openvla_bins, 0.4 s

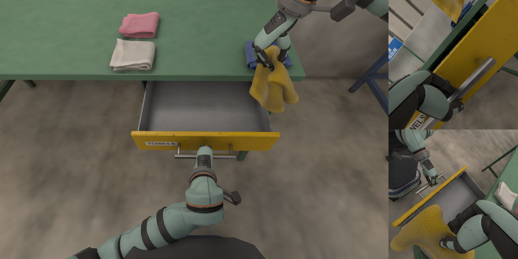R 182 -150 440, 42 47 78, -91 22 36, 7, tips 12 22 105, 18 41 105, 4 42 106. L 32 84 575, -1 16 99, 1 99 -16, 0, tips 14 -34 102, 20 -48 105, 5 -44 105. Base. Head 0 45. Camera 1253, 0 -52 -86

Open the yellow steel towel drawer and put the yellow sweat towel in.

128 128 128 128 128 128 0 128 128 128 128 128 128 128 128 128 128 128 128 128 128 128 83 127 144 129 128 115 127 128 113 128 128 128 128 128 128
